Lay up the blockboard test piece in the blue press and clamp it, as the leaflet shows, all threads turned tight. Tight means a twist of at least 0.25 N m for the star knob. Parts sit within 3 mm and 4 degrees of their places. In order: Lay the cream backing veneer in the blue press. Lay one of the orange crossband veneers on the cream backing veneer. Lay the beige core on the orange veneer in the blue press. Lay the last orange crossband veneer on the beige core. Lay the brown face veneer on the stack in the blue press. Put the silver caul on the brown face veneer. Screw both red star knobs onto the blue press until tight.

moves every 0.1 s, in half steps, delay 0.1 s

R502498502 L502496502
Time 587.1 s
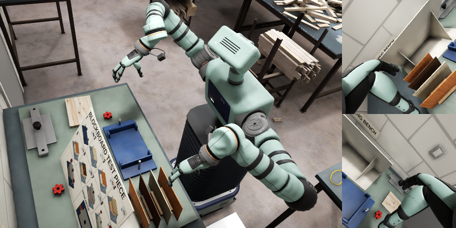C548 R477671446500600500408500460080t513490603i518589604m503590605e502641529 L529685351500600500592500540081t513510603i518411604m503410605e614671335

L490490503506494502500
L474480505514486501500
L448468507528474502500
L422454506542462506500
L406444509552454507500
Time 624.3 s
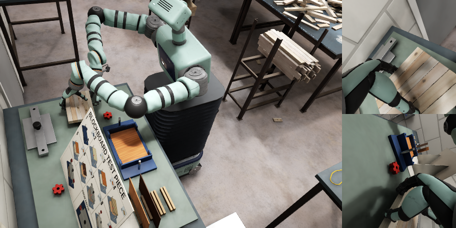C548 R432739477464591481547500412046t513510605i517568605m505569605e423682575 L414734464526596510590472534081t513510603i518408603m503407604e487691427

L506498504i500511504m501510502
Lm501510502
R496494500t497498500 Li499512504m500511502
Rm496498500
hold
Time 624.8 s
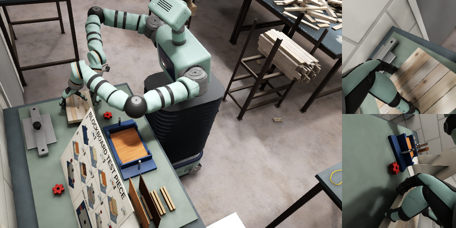C548 R432739477465592481547500412046t514511605i517568605m504569605e423682575 L414734464526596510590472534081t513510603i518409604m504409605e486691427

R494492500 L508498506i500512503m500510501
R504482504t497498499m495498500 L519488511
R519470511 L533474516m500511501
R537452518 L551456525
R551438525 L566442532
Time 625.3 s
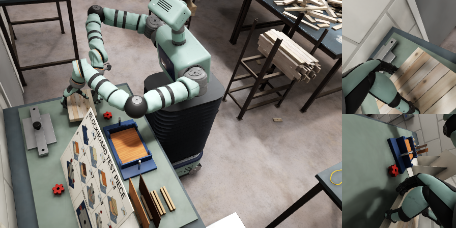C548 R435737479465592481547500412046t512510604i517568605m503569605e424680577 L416731466526596510590472534081t513510603i518410604m503409605e487689426

R558432529 L572436536i499513504
R556436529t498499500 L572438534e513458489
R541448522 L558450527m500512502
R525462515t498500501 L541466520
R510478505 L525482515i499514504
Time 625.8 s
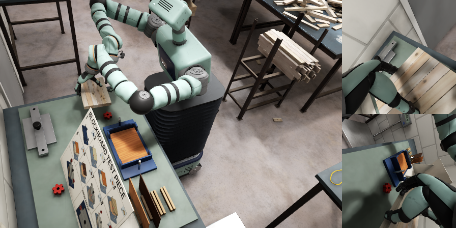C548 R449722485464591481547500412047t512509604i518568605m503569605e426669581 L431717472525596510590473534081t513510603i518410604m503409605e492677421

R498490500t499500501 Lm501512501
hold
L510500505
Ri500499500m498498500
Rt500505499i500496500m500498500 B497506509
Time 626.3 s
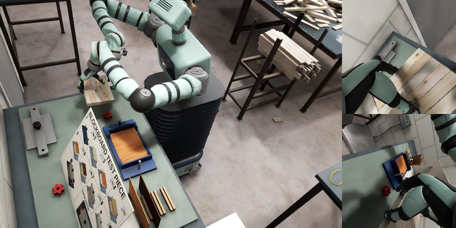C548 R452719487465592481547500412046t512510605i517568605m503569605e426667581 L433714474526596510590472534081t513510603i518411604m503411605e493675421

Rt501510499i500493500m500496500 B492516525
Rt500513498i500492499m499495499 L516498499502502498500i500513503 B486526542
Rt499508499i500497500 Li500512503 B481534554
Rt498501500i500501500m497496500 Lm500509501 B479538559
Rt498496500i500504500m497497500 Li499511503m500509501 B480537557
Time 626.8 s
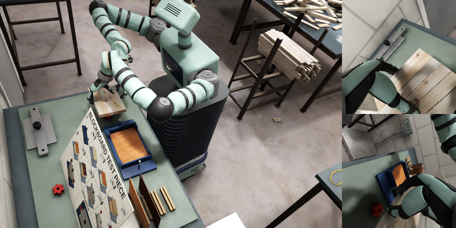C548 R468719470467592477557500418032t515520604i517561605m507569605e432667559 L451714454525596513585472544081t513510603i518412605m504412605e516675408

Rt498494500i500504500m497498500 B483531549
Rt498494500i500504500 Li499511503 B488521535
Rt498494501 Lm500508501 B495510517
Rt498495501m497499500
Li499510503
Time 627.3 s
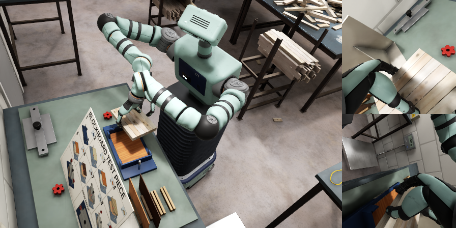C548 R494719448470591472569501428039t515516604i518566605m507569605e442667533 L480714431522596517578472557081t513510603i518412605m503412605e549675397

Rt498496500i500501500 Lm501507501
hold
Ri500501500 Li500510503
Li500509503
hold
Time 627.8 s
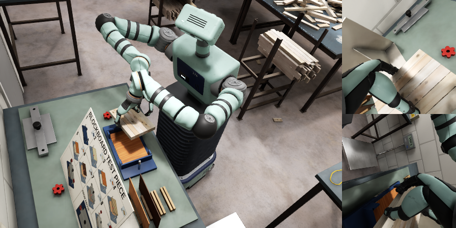C548 R492719449471592472569500428043t515513604i518567605m507570605e442667532 L478714431523596517577472557081t513510603i518412605m503412605e549675396

Lm501506501
hold
hold
hold
R499500482500506500500 L508506494502504498500i499509502m500506501
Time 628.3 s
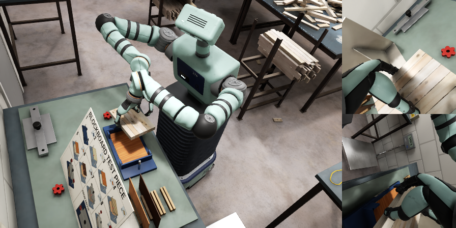C548 R492719449471592472569500427043t515513604i518567605m507570605e442667532 L478714431523596517577472557081t513510603i518412604m504411605e549675396

R500508466500512498500 L505514480502510496500
R501516446500518498500 L502522462504516494500i499508502m500505501
R502522432500522498500 L501532450504520494500
R502530436500520498500 L503540454502518496500
R501536448498516498500 L504542464502514496500
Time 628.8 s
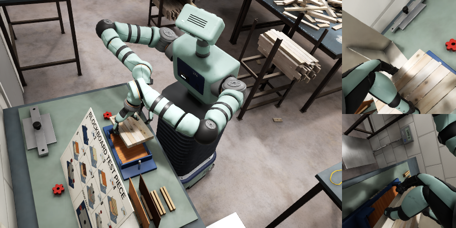C548 R493724439471593477561500421044t515513604i518567605m507570605e444670521 L477719423527595515582469548081t513510603i518412604m503411605e551681394

R498532470498512500500 L505536482502510498500
R495524490 L506528498
R494512498 L506516504i500507502
R494500498 Lm501504500
hold
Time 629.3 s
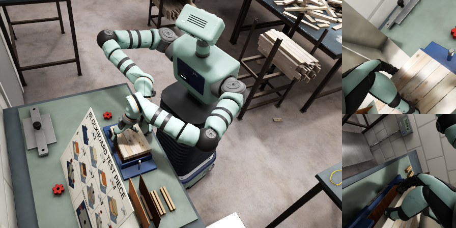C548 R494732432470593480555499416044t515513604i518567605m507571605e446676514 L477728417529595514585468542081t513510603i517412604m503411606e553689392

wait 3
Li500506502m501503501
hold
Li500506501
Lm500504501
R492496496502502502500 L504500502504500498500
R490496495510502503500 L500504498512502499500i499508502
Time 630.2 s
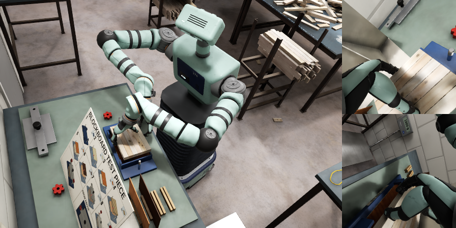C548 R494732432470593479555499416044t515512604i518567605m507570605e446676513 L477728417529595514585468542081t513510603i518410604m504410605e553689392

R490500493512504503500 L500510498514502501500i499508502
R492508494508504504500 L502514500510500501500i499508502
R494512498 L504516502i499507501
R494512500 L504516506502502498500
R494514500 L504518506i500506501m500505500
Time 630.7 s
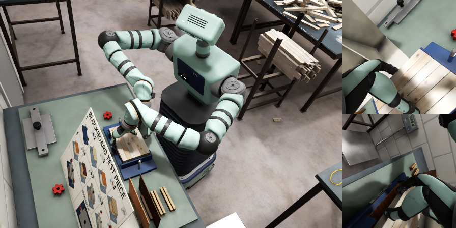C548 R493735431469594487554507416044t515512604i518567605m507570605e448675511 L476731416528594521585466539081t513510603i518411604m504410605e554693392

R494516498 L506522506i500506501
R494518498 L506524504i500505501
R494518498 L504522504i500505501
R498514500 L502516504i500505501
R504504504 L496508500i500504501
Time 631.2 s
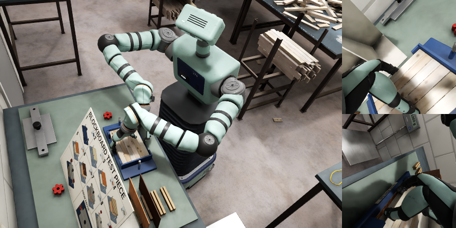C548 R493741431469594487554507416044t515512604i518567605m507570605e448679510 L476737416529593521585465539081t513510603i518411604m503411605e554696392

R508496508 L492500498i500503500m500504501
R513494509 L490496497i500500499
R512496507t499498500i500501500 L492496496i500497498m500497500
Li500495498m500496500
Li500494498
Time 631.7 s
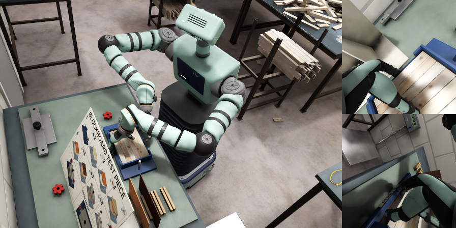C548 R495741432468594487553507416045t513511604i518568605m504569605e448679509 L474738415529593521585464538081t513510603i518416606m503413606e552697393

hold
hold
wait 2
L500496504
hold
hold
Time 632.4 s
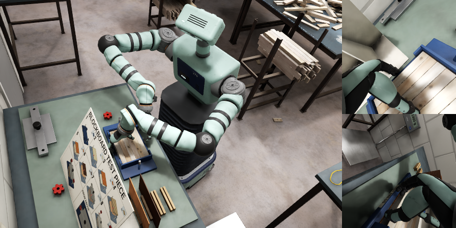C548 R496741432468594487553507416046t513510604i518568605m504569605e448679509 L473738415529593521585465538081t513510603i518413605m503411606e552697393

hold
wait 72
R502476502 L502476502
R502450502 L502448502
R500424502 L502420502
R496404508500504498500 L506404494498500502500t500493502i500503501m500502500e494454502
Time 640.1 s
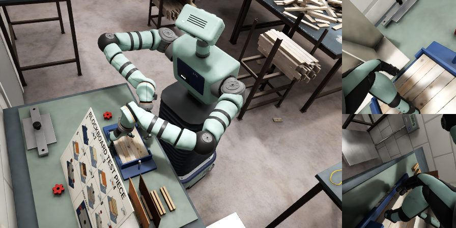C548 R496736432468594487554507416046t513510604i518568605m504569605e448676510 L473733415529593521585465538081t513510603i518412605m503411606e552694393

R482404531500524492500 L518414459494498508500t500487501i500509500m500508499
R463414558497544486500 L532438420491498515500t500484501i500512501m500511500
R448426579497554484500 L540456396489500517500i500510500m500511500
R441432589497554482500 L542466384487500517500t500490500i500510500m500512500
R437436594497552484500 L543474379489500515500t499488500i500510500m500512500
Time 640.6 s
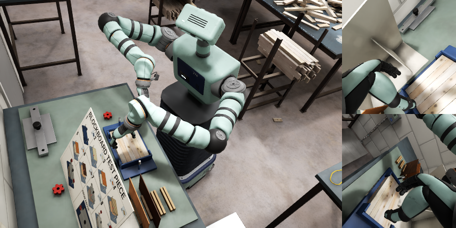C548 R490714441473596492534502406046t512510604i518568605m504569605e447659526 L478715402521596517588473540064t513497605i518423606m503419605e561686388

R435440598499550484500 L543478379489500515500t500487500i500510500m500512500
R433444600499550484500 L546482381487498515500t500488500i500510500m500512500
R433450600499552484500 L546490381487498515500t500491500i500512500m500512500
R433470600499558482500 L542506388489500515500t500498499i500503499m500501499
R437488594499560482500 L538522398489500515500t500492498i500507498m500503499
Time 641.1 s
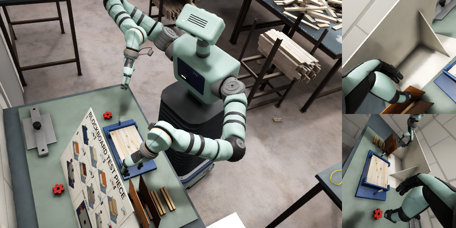C548 R471697470488599499480497402046t512510604i518568605m504568605e448653561 L490709365505600505590493543029t513480605i517439606m504439605e578689384

R452498573499550484500 L528526424489498513500t500498500i500503500m500504500
R469502548499534490500 L518522455491498511500t500497500i500505500m500503500
R483500525502518496500 L509510479t501493498i500506499m500503499
Lt500502500i501500500m499500500
Lt500497499i500502499m500502500
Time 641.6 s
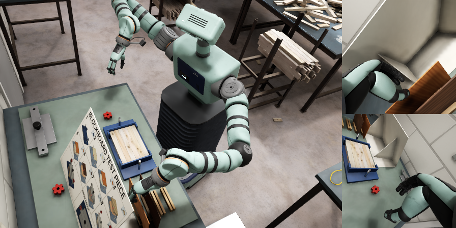C548 R460696487500600500445500417046t512510604i518568605m504568605e453657579 L496715346495600498590506544017t513474604i517446605m504443605e585694383

R500498502500500500500 Lt499504501i500497501m500501501
Lt500499500i500501500m501500500
L502500502t501494498i500504499m500501499
L502514502t500502501i500499500m500501500
L500530504
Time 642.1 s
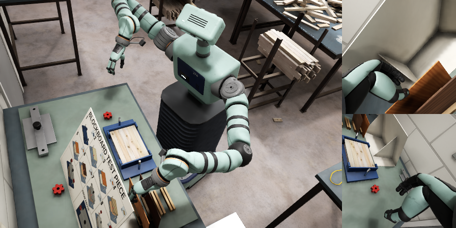C548 R460696487500600500444500417046t512510604i518568605m504568605e453657579 L496715346495600497590506544015t513473603i518447605m504444605e585695383

L500536502
L502532502
L502518502
hold
L502498502
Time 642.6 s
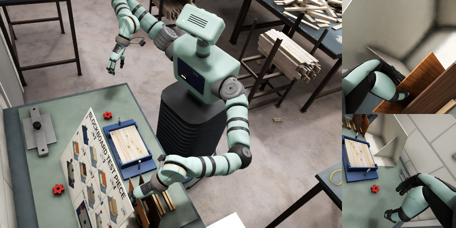C548 R460697487500600500444500417046t512510604i518568605m504568605e453657579 L496723346495600498590506544019t513476605i518445605m503445605e586699383

Lt500497500i500501500m500502500
Lt500495500i500504500m500505500
Lt500494500
Lt500495500i500504500m500505500
Lt500495500i500504500m500505500
Lt500495500i500504500m500505500
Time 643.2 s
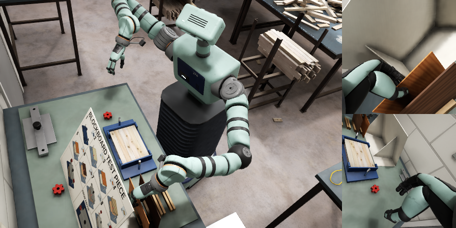C548 R460697487500600500444500417046t512510604i518568605m504568605e453657579 L496724346495600498590506544010t513471605i518448605m504449605e586699383

Lt500495500i500504500m500505500
Lt500495500i500504500m500505500
Lt500499500i500504501m500501500
Li500505500m500500499
Lt500494498i500502499m500503499
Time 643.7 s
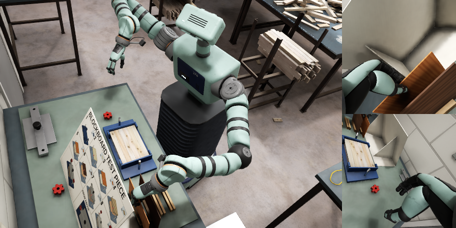C548 R460696487500600500444500417046t512510604i518568605m504568605e453657579 L496723346495600498590506544000t513467605i518454606m503455606e586699383

Lt501487496i499505497m500505498
Lt502481492i499508495m500507497
Lt502481492i499510495
Lm501508497
Lt502483493m501508496
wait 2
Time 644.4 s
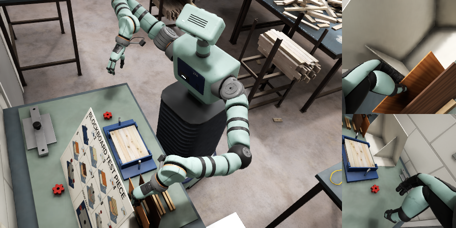C548 R460697487500600500444500417046t512510604i518568605m504568605e453657579 L496724346495600498590506544000t513465605i517455605m503455606e586699383

L502474502
L502448502
L502418504
L502398504
L502388502
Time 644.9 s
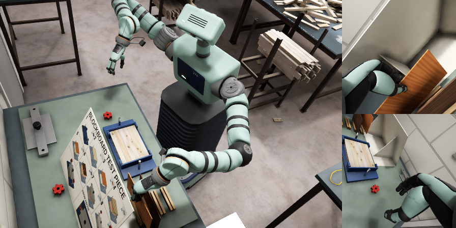C548 R460696487500600500444500417046t512510604i518568605m504568605e453657579 L496711346495600498590506544000t513465605i517455605m503456606e584694383

L500386504498504498500
L505388514488518493500
L514390527473536487500
L529404554459556482500
L544424580451570477500
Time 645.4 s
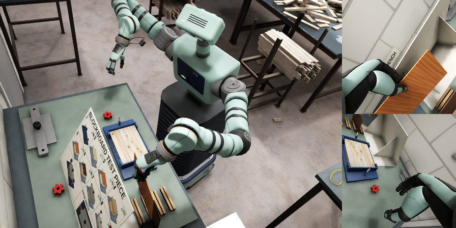C548 R460697487500600500444500417046t512510604i518568605m504568605e453657579 L497683348499599488595504530000t513465605i517455605m503456606e578678384

L556452601449572475500
L560476617451572475500
L557500625453570475500
L549518628455568474500
L535536628454570472500
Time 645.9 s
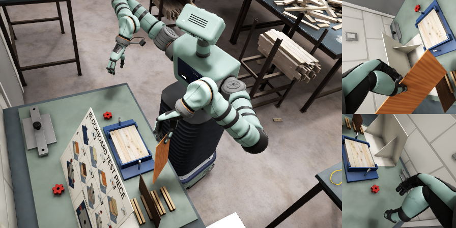C548 R460696487500600500444500417046t512510604i518568605m504568605e453657579 L512672375496581442592481467000t513465605i517455605m503456606e591674384

L519550627452572473500e488516497
L496566616452572473500
L478578605452572473500
L461586592452572473500
L448592577453572475500t500483493
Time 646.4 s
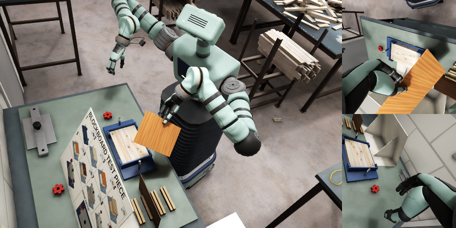C548 R460697487500600500444500417046t512510604i518568605m504568605e453657579 L512689409461549422541433438000t513465605i517455605m503456606e586678383

L441598559451572475500e409594513
L442602545451574475500e425614522
L456602532453572475500e455624526
L469596520455566478500
R504496500 L483574511465550484500
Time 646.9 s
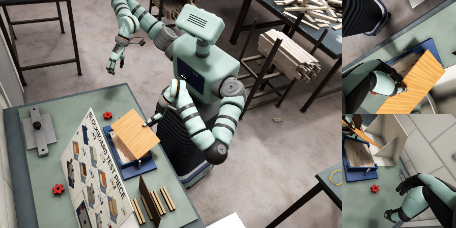C548 R459697487500600500444500417046t512510604i518568605m504568605e453657579 L495716423422531445485406469000t513465605i517455605m503456605e565702388

L492548504477532489500
L498522502490516495500
hold
hold
hold
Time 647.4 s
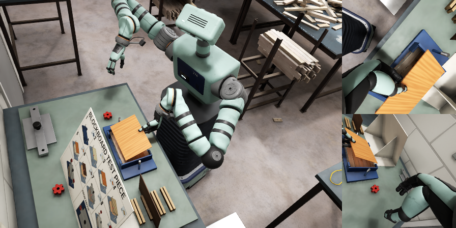C548 R460696487500600500444500417046t512510604i518568605m504568605e453657579 L493725424414529459474404487000t513465605i517455605m503456605e566717392

hold
hold
L504496498
hold
hold
Lm501508496
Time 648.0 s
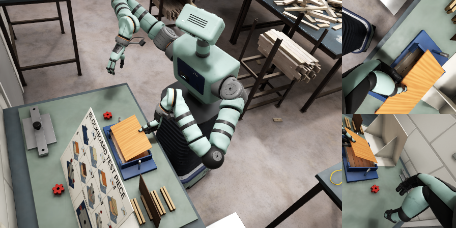C548 R460697487500600500444500417046t512510604i518568605m504568605e453657579 L493725424414529458474404487000t513465605i517455605m503456605e566717391

hold
L502498500496500502500
L498504502488504505500
L496514502480508505500
L496524500484506503500e509544518
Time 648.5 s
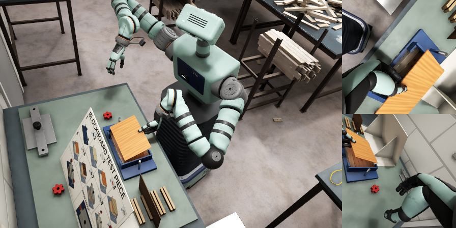C548 R460697487500600500444500417046t512510604i518568605m504568605e453657579 L492726424413525459475403493000t513465605i517455605m503456605e566718392

L498530500e513546517
L500530502e513536511
L502526500500500500500t500487496i500507497m501506497
L502516500505500490500t500496499i500503499m500502499
L502508500511500477500t500501500i500499500m500499500
